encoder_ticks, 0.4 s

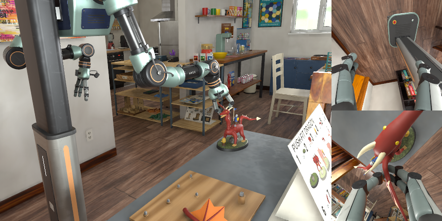R joints 9 11 83 1 -70 -135, 556 -354 943, 37 -18 -91, -64 67 -39, 0, tips 0 -6 145, 12 7 146, -12 7 146. L joints -44 9 141 9 -110 89, 135 249 1006, -23 -1 -97, -15 -99 5, 126, tips 0 75 145, 12 -74 147, -12 -74 147. Torso joints 928. Base. Camera -453 -1045 1323, 64 71 -29, 73 -68 -3
2156,2173,2994,2054,1247,510,0,0,-6,145,12,7,146,-12,7,146,1551,2148,3649,2148,798,3057,126,0,75,145,12,-74,147,-12,-74,147,928,0,0,2048

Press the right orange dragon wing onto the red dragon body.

2155,2173,2988,2053,1254,510,0,0,13,135,12,-10,137,-12,-10,138,1551,2148,3649,2148,798,3057,126,0,75,145,12,-74,147,-12,-74,147,928,0,0,2048
